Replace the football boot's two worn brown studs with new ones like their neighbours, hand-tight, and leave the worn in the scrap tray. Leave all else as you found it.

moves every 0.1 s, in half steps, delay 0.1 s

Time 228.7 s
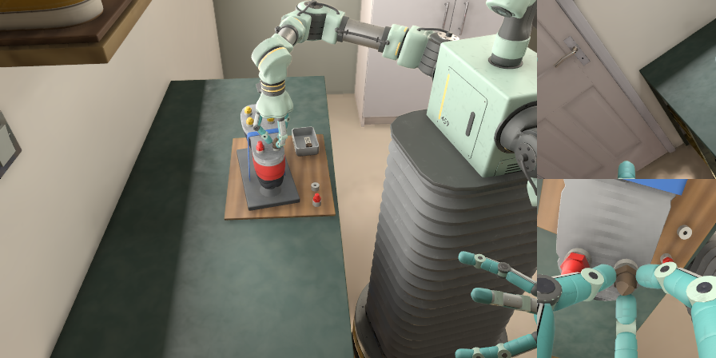C540 R493672492500600500598500479020t500482646i515509646m485509646e521617557 L561636337404507527527502596142t500582647i571459647m429459647e642691349

R501498501499644499500
R501498501500644500500
R500498503500644500500
R503498503500644500500
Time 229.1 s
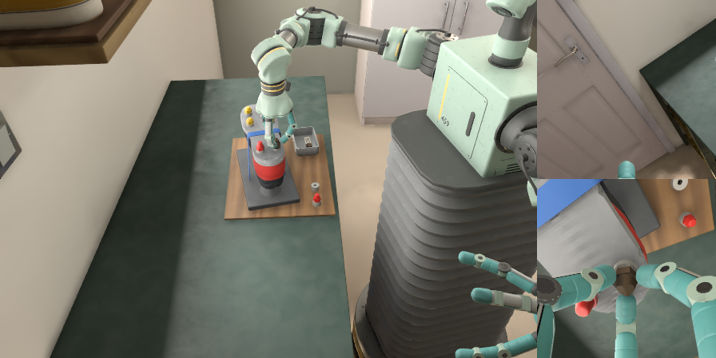C540 R493672492500600500553500415020t500482646i515509646m485509646e521621557 L561636337404507527527502596142t500582647i571459647m429459647e642691349

R503498503500644500500
R503498503499644499500
R503498503500636500500
R501498504500600500500
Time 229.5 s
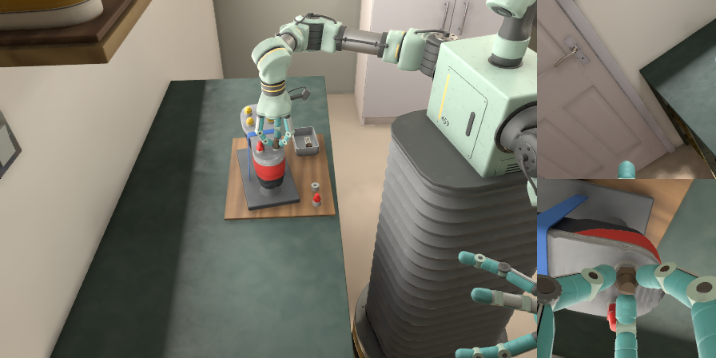C540 R493672492500600500476500403020t500482646i515509646m485509646e520626556 L561636337404507527527502596142t500582647i571459647m429459647e642691349

R501498501500556500500
hold
hold
hold
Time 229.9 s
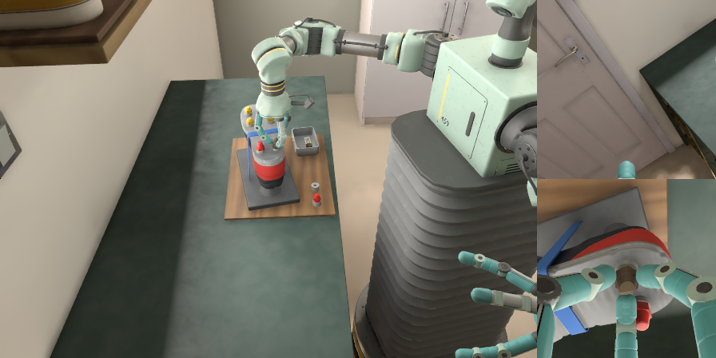C540 R493672492500600500438500422020t500482646i515509646m485509646e520629556 L561636337404507527527502596142t500582647i571459647m429459647e642691349

hold
Rt500504500i496498500m504498500
hold
R501498504500498500500t500504500i496497500m502499500
R501498504500492500500t500504501i500499500m499501500
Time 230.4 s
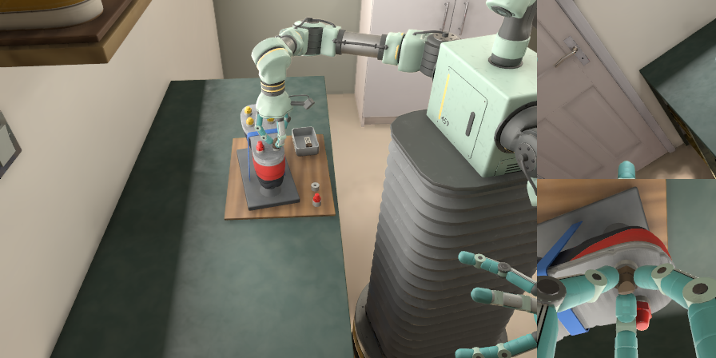C540 R493672492500600500437500422015t500485646i513508647m486508647e520629556 L561636337404507527527502596142t500582647i571459647m429459647e642691349

R501498504500468500500t500503499i495497497m506497497
R503498503499438501500t500504498i492496496m509495496
R500500503499402501500t500505497i491496496m510494496
R503500503500376500500t500505497i491495496m510495496
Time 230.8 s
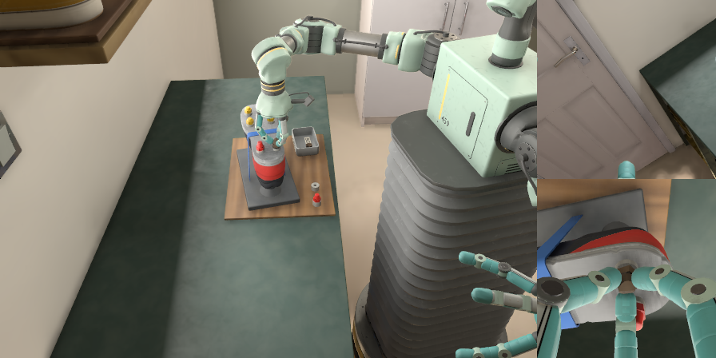C540 R493672492500600499454499411012t500486646i512507646m487506646e520627556 L562636337404507527527502596142t500582647i571459647m429459647e642691349

R503500503500360500500t500506497i491495496m511496496e503478503
R503500503500354500500t500507497i490494495m512496495
R503500503500352500500t500508496i489494494m513495494
R503500503501350501500t500509496i488493494m514495493
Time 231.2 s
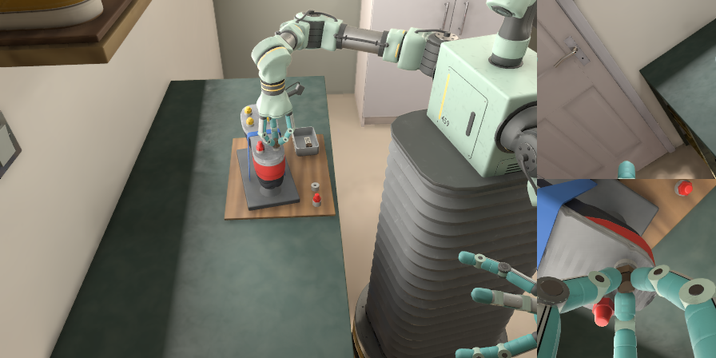C540 R493671492500600499528499404010t500487646i511506646m487506647e520623557 L561636337404507527527502596142t500582647i571459647m429459647e642691349

R503500503501350501500t500510495i487493493m515494492
R503500503500350500500i486492492m516493491
R503500503500350500500
R503500503500350500500
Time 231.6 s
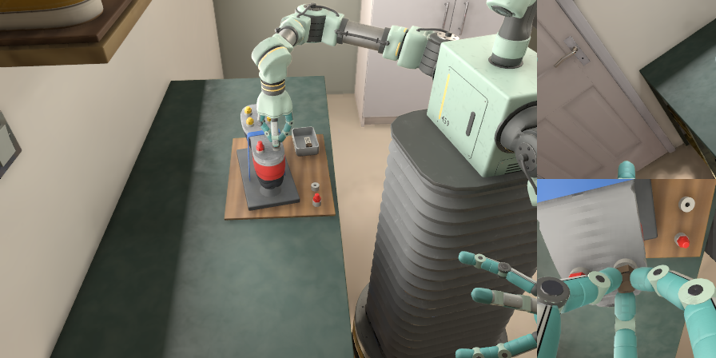C540 R493671492500600500590500456010t500487646i511506646m488506646e521619557 L561636337404507527527502596142t500582647i571459647m429459647e642691349

R503500503499350501500
R503500503499350501500
R503500503500350500500
R501500501501350501500
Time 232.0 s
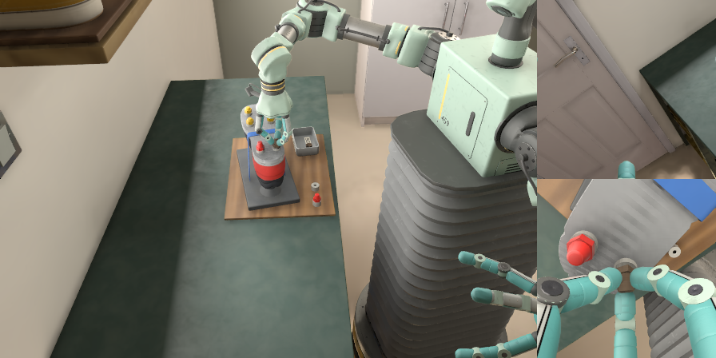C540 R493671492500600499593500537010t500487646i511506646m488506646e522614557 L561636337404507527527502596142t500582647i571459647m429459647e642691349

R501500501501350501500
R503500503499350501500i486493492m515494492
R503498503500350500500
R503498503500350500500
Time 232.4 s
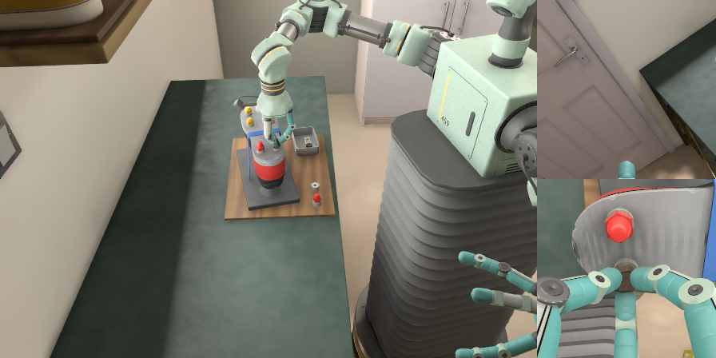C540 R492671492500600500535500594010t500487646i511506646m488506646e523611556 L561636337404507527527502596142t500582647i571459647m429459647e642691349

R503498503500350500500
R503496503500350500500
R503496503500350500500
R503496503500350500500
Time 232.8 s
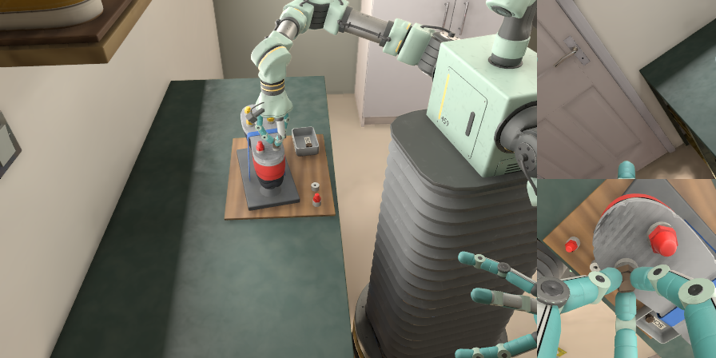C540 R492671492500600500454500589010t500487646i511506646m488506646e523608556 L561636337404507527527502596142t500582647i571459647m429459647e642691349

R503494503500350500500
R503494503500350500500
R503494503500350500500
R503494503500356500500
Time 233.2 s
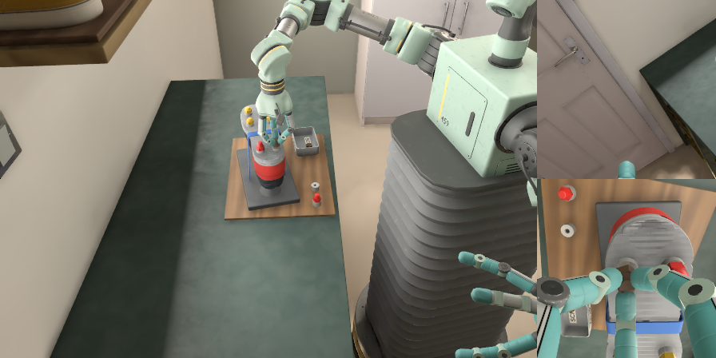C540 R492671492500600500403500526010t500487646i511506646m488506646e524605555 L561636337404507527527502596142t500582647i571459647m429459647e642691349

R503494503500396500500
R503496503499440501500
hold
Rt500507497i490496495m511496495
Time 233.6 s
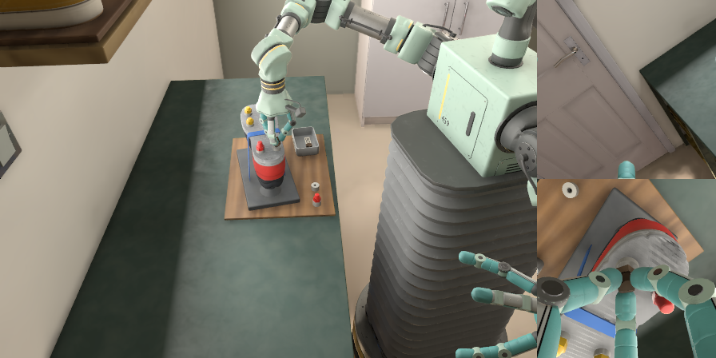C540 R493671492500600500404500471010t500487646i511506646m488506646e524603555 L562636337404507527527502596142t500582647i571459647m429459647e642691349

hold
hold
R503482503
R501466504
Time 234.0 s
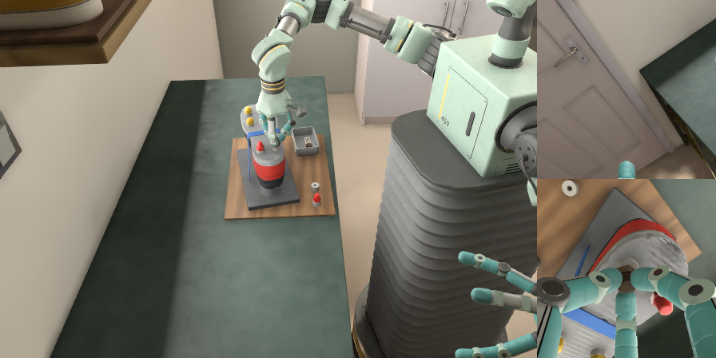C540 R493671492500600499405499469010t500487646i511507646m488507647e524603555 L561636337404507527527502596142t500582647i571459647m429459647e642691349

R504440510500502500500
R507426521500504500500
R519428552500508500500
R531444586500512500500
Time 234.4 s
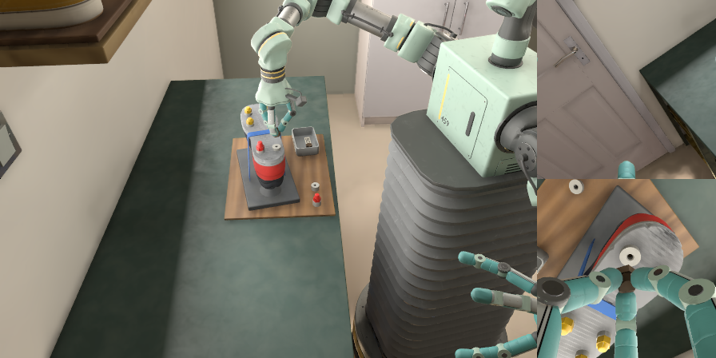C540 R493662494500600499404499471010t500487646i511507646m488507647e526599556 L561636337404507527527502596142t500582647i571459647m429459647e642691349

R541470613500516500500
R545488628500518500500
R547500632500520500500
R548502634501520499500
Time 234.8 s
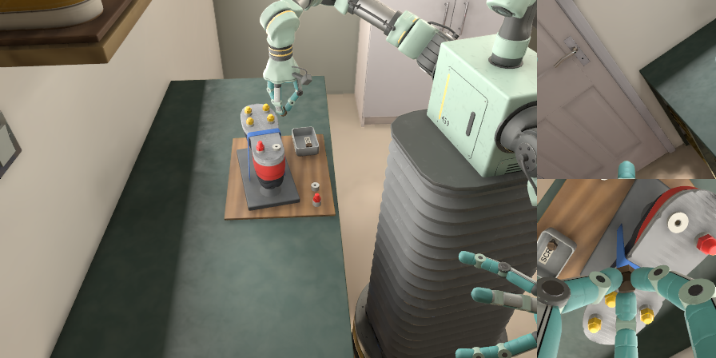C540 R498657508499600499403499478010t500487646i511507646m488507647e535597570 L562636337404507527527502596142t500582647i571459647m429459647e642691349

R548504631501520499500
R548506631501520499500
R547514630500520500500t500507496i489495494m512496494
R547524627500520500500
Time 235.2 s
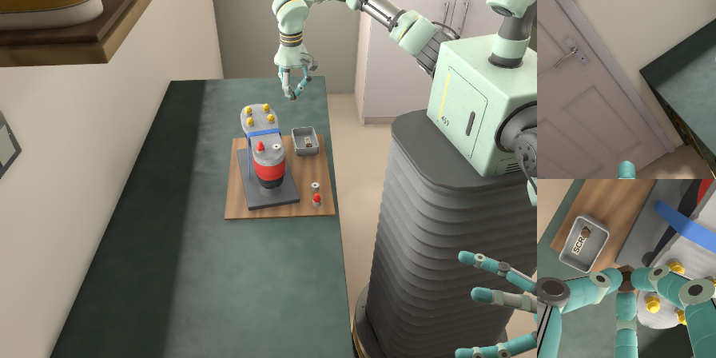C540 R506658532499600500400499490010t500487646i511507646m488507647e547601587 L561636337404507527527502596142t500582647i571459647m429459647e642691349

R544546621500522500500t500508496i488494493m514495493
R539566608501522499500t500509495i486493492m515494492
R532590590501522499500t500508496i488494493m514495493
R525608569501520499500t500506497i490495494m511496494
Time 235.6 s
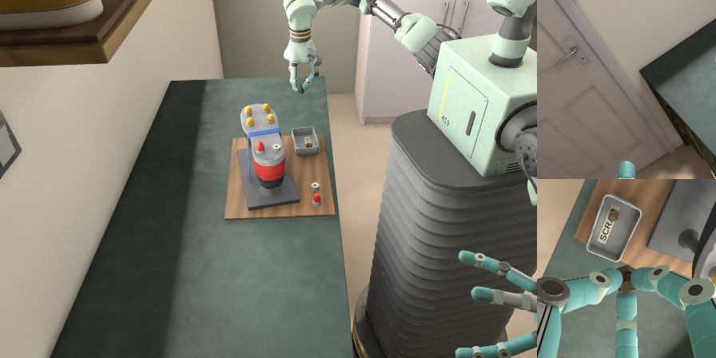C540 R513666551499600499400499502010t500488645i511507646m488507647e561611601 L562636338404507527527502596142t500582647i571459647m429459647e642691349

R517622545500518500500
R513628527500516500500
R507628513500514500500m511496495
R506622506500514500500t500507497i489495494m512495494
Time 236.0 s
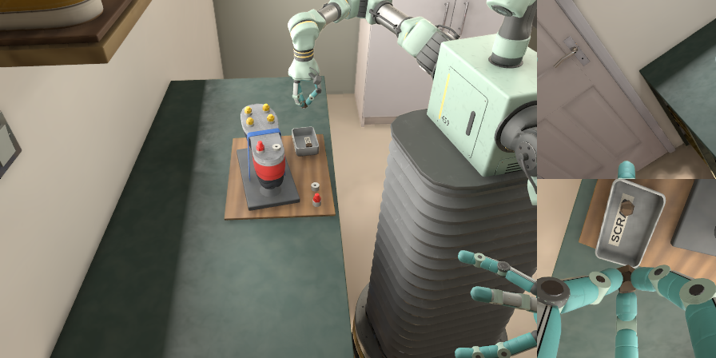C540 R516685559500600499401500512010t500488646i511507646m488507646e568622606 L561636338404507527527502596142t500582647i571459647m429459647e642691349

R504604501500510500500t500508496i487494493m513494493
R503582500500508500500t500509495i486493492m515493492
R503552500i485493492
R503526500t500506498i489495495m511496495
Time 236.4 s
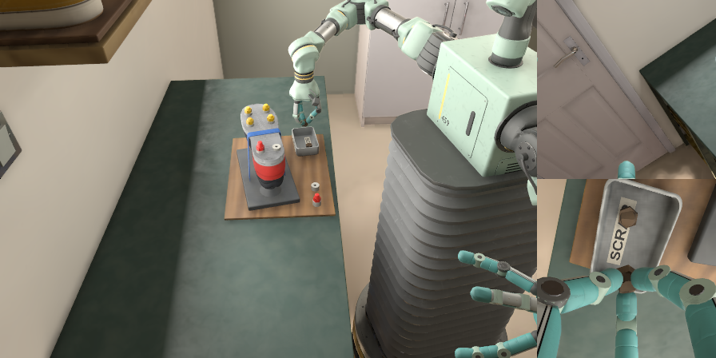C540 R516702559501600500402501518010t500488645i511507646m488507646e566627606 L561636338404507527527502596142t500582647i571459647m429459647e642691349

R503508500499502501500
Rt500506497
hold
hold
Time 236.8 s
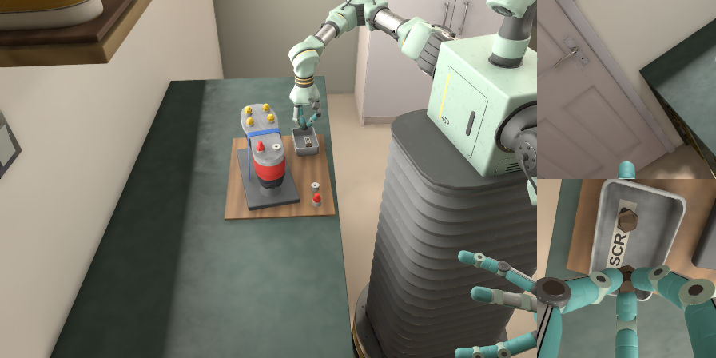C540 R516705559500600499402500519010t500488646i511507647m488507647e566628606 L561636337404507527527502596142t500582647i571459647m429459647e642691349

hold
hold
R501496499
R500496497
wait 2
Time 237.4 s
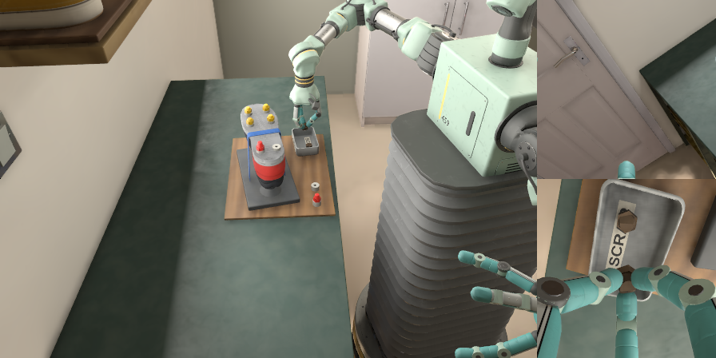C540 R516705559500600499402500519010t500488646i511507647m488507647e566628606 L561636338404507527527502596142t500582647i571459647m429459647e642691349

hold
R503512503
R503528503503500500500
R504548504e487518496
R503558503
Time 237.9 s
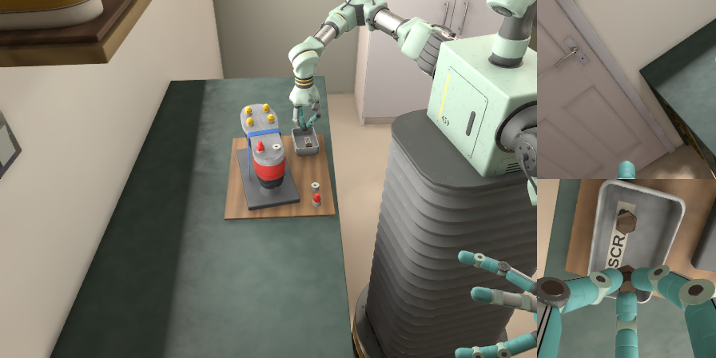C540 R516706559500600499402500519010t500488646i511507647m488507647e565628605 L561636337404507527527502596142t500582647i571459647m429459647e642691349

R503556503
R501546501
R503528500
hold
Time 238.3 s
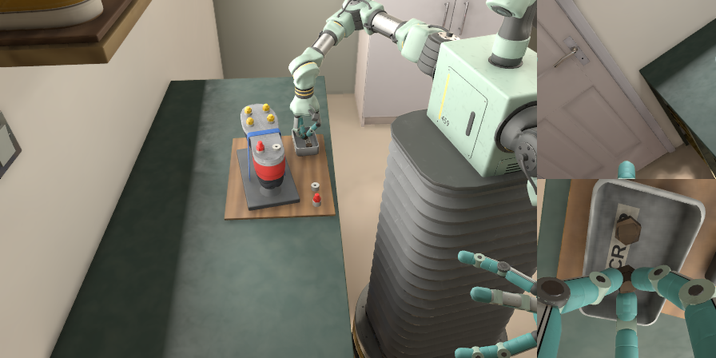C540 R516715559500600500402500519010t500488646i511507647m488507647e563631604 L561636337404507527527502596142t500582647i571459647m429459647e642691349

hold
hold
hold
Rt500503499i494498497m506497497
Rt500501500i499500500m501500500
